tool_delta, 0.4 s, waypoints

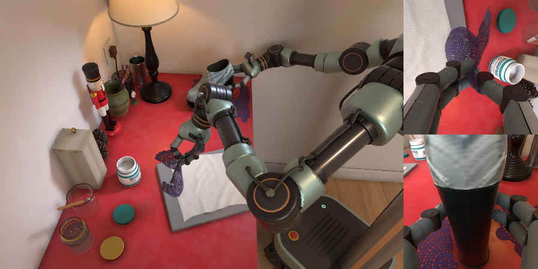R 100 799 1015, -89 29 -36, -37 0 93, 53, tips 0 -35 145, 12 35 147, -12 34 147. L -67 728 559, -41 90 -15, -90 -43 -6, 0, tips 0 5 146, 12 -3 148, -12 -5 148. Camera 889, 0 74 67, 100 0 0

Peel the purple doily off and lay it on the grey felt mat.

R500500500500500500485t500525493i500480496m500481496 L500500500t500484492i500513494m500512494
